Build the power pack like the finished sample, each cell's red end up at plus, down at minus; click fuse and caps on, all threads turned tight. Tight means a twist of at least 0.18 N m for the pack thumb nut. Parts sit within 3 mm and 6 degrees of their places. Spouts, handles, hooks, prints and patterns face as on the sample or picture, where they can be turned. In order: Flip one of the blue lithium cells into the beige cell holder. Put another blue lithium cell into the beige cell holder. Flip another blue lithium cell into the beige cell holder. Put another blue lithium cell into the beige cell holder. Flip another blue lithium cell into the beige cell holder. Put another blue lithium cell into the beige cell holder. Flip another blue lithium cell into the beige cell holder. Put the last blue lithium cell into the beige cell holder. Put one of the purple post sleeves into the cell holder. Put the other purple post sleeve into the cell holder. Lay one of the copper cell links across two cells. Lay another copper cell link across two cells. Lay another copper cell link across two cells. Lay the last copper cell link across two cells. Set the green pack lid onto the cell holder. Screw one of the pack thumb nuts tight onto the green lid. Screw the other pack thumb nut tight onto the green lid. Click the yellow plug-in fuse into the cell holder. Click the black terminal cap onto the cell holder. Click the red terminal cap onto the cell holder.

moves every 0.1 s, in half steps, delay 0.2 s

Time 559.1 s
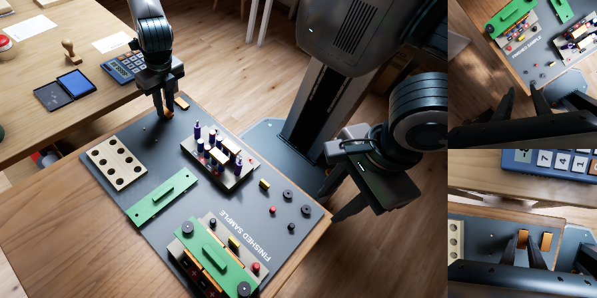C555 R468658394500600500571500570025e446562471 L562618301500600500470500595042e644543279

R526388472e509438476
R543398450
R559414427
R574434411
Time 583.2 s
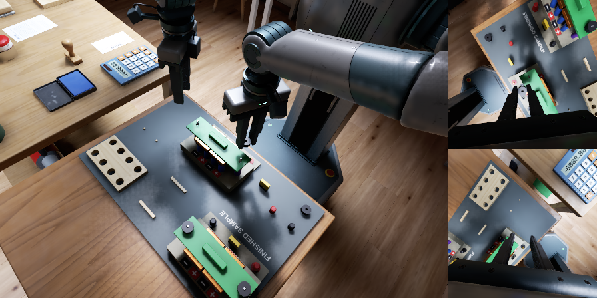C555 R480624383501600499517501598042e450544462 L520632351501600500409500459023e580540296

R405476603501456501500e501518626 L380486580
R415478593501454501500 L398496569
R427480580501452501500 L419506556500502503500
R447484560501456501500 L448516536
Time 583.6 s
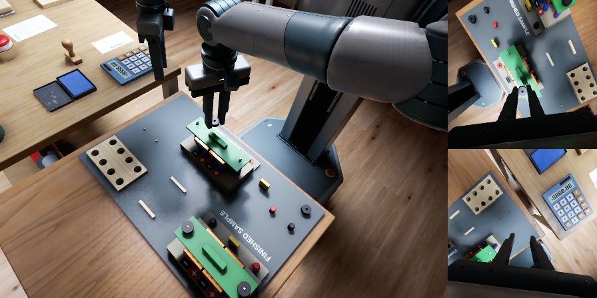C555 R465621399501600499495501600042e449547483 L501630363501600500409501459023e563541309

R466488540501462501500 L471520520
R481492523501472501500 L488516508
R489494515501482501500 L497510503
hold
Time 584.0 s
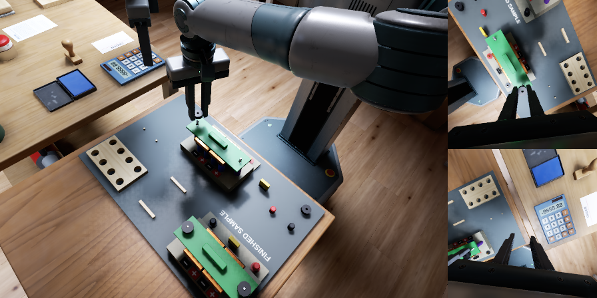C555 R457619407500600500473500596042e450549492 L494632368500600500408500460023e557543314

R499496504500496500500
L503500500
hold
R503498500
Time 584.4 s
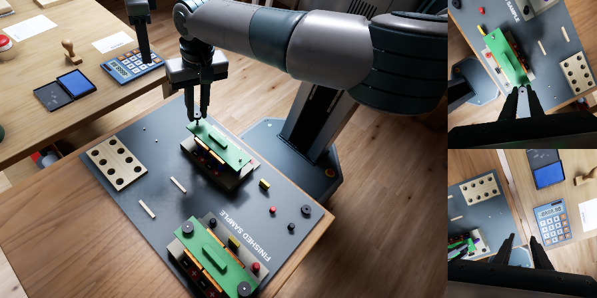C555 R456619408500600500469500595042e451549493 L494633368500600500408500460023e557544314

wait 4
R506498497 L506498497
hold
hold
hold
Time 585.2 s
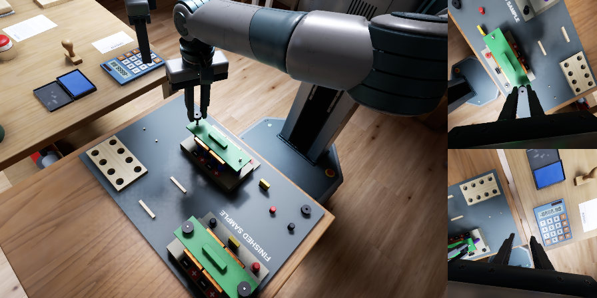C555 R457619408500600500469500595042e450549493 L494633367500600500408500460023e557544314

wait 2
L503500497
L504504496
L504510496
L504516498
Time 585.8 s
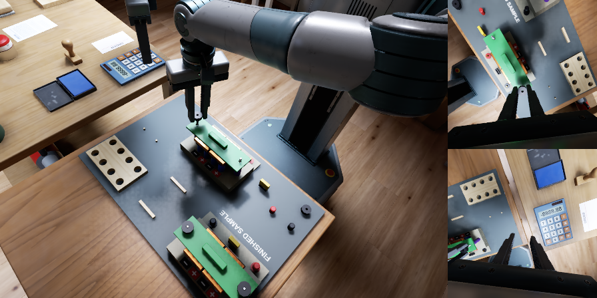C555 R457619408500600500469500595042e450549492 L494634367500600500408500460023e557544314

L503516500
L503514500
hold
hold
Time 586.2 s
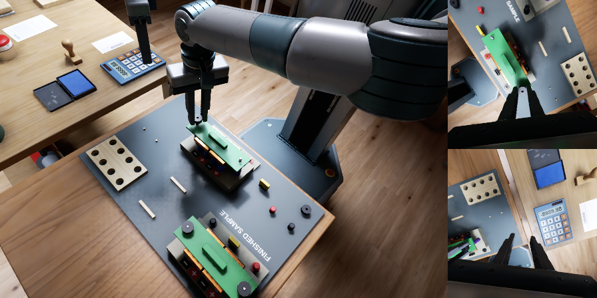C555 R457619408500600500469500595042e450549492 L494636367500600500408500460023e557545313

hold
hold
L503504500
L503508500
L503510500
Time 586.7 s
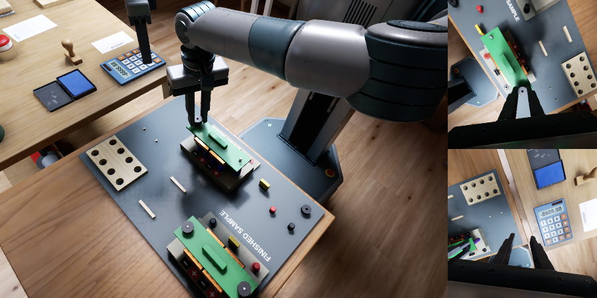C555 R457619408500600500469500595042e450549492 L494637367500600500408500460023e557546313

L503508500500508500500
L504506498500546500500
L504502498500590500500
L504502498500626500500
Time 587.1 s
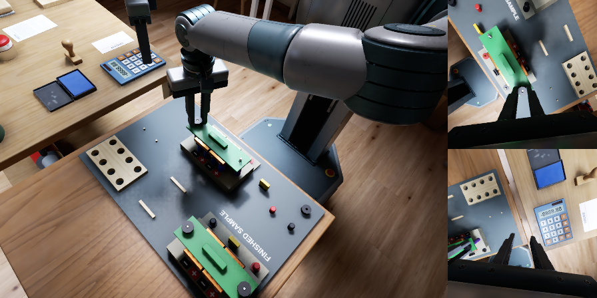C555 R457619408500600500469500595042e450549492 L494638367500600500406500465023e556547313

L504502498499646499500
L504502498499652499500
L506502500499656499500
L506502500500656500500e498522496
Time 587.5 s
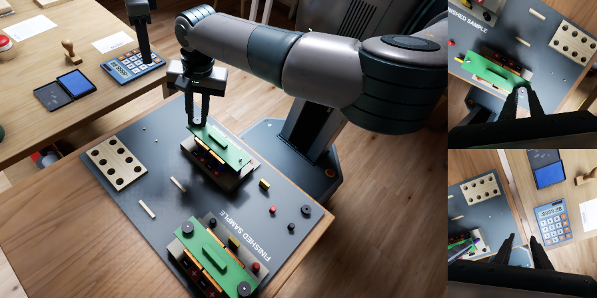C555 R457619408500600500469500595042e450549492 L494638367500600500406500533023e556551312

L507500498500656500500
L507500498500656500500
L507500498500656500500
L507500498500658500500
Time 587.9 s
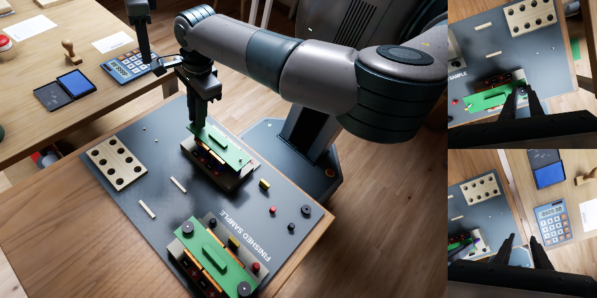C555 R457619408501600500469500595042e450549492 L494638367500600500460500591023e556554311

L506500497500658500500
L507500495500658500500
L507500495500656500500
L507500495500656500500
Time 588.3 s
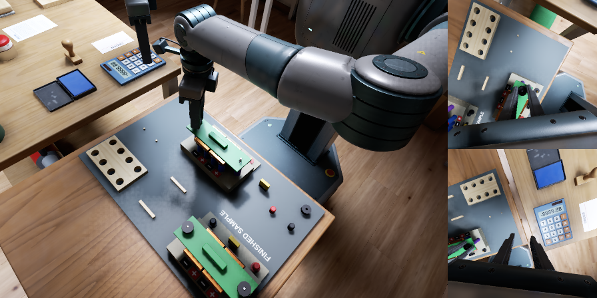C555 R457619408500600500469500595042e450549492 L494638367500600500540500592023e556557310

L507500495499656499500e497516500
L505500494499656499500e496514502
L505500494497656500500e499508501
L505500494497656500500
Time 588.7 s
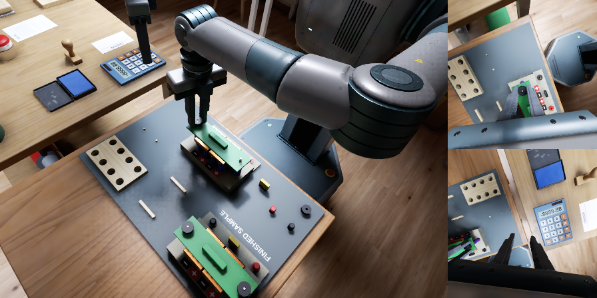C555 R457619408500600500469500595042e450549492 L494638368500600501594500533023e557560310

L505500494497656500500
R503496500 L505500494497656500500
L503500494499656501500
L503500494499656501500
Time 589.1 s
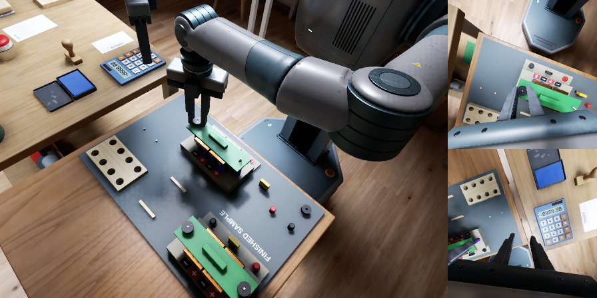C555 R457619408500600500469500595042e451549492 L494638367500600501588500453023e557561310

L503500494499656501500
L503500494499656501500
L503500494499656501500e501506499
Re500494497 L501500496499656501500
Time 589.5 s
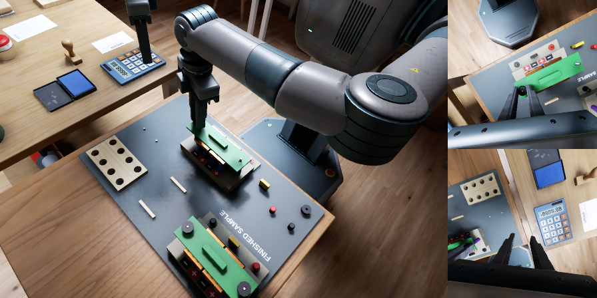C555 R457619408500600500469500595042e451549492 L495638367500600500526500403023e557563309

L503500497499650501500
L503500497500612500500
hold
L503500497500530500500
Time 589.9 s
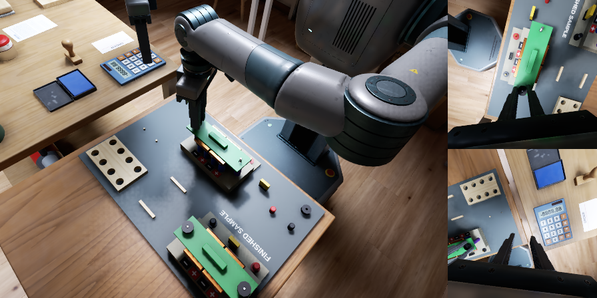C555 R457619408500600500469500595042e451549492 L495638367500600500451500413023e557563309

hold
hold
hold
hold
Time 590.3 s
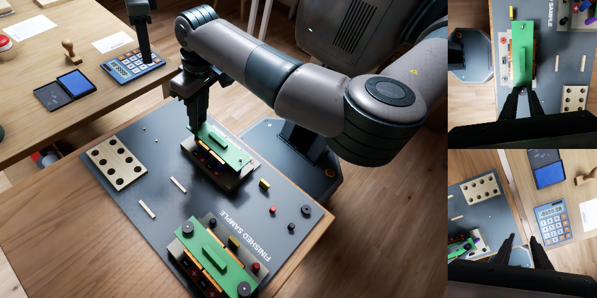C555 R457619408500600500469500595042e451548492 L494638367500600500440500420023e557564309

L503500497500500500510
hold
hold
hold
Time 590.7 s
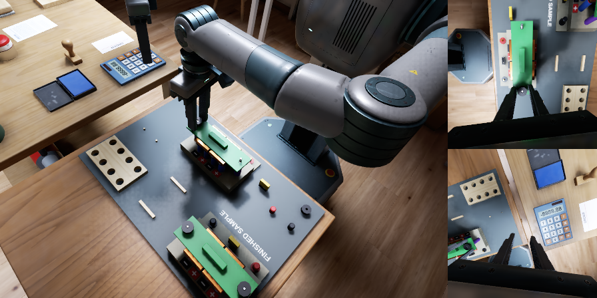C555 R457619408500600500469500595042e451548492 L495639367500600500440500420033e557564309

L503496503501492501500
L501496501501452501500
L501498501500408500500
L503498500500372500500
L503498500500354500500
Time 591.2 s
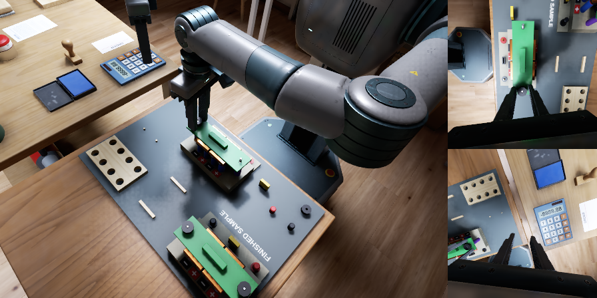C555 R457619408500600500469500595042e451548493 L494639367500600500449500414033e557564309

L503498500500346500500
L503498500500344500500
L503498500500342500500
L503498500500342500500
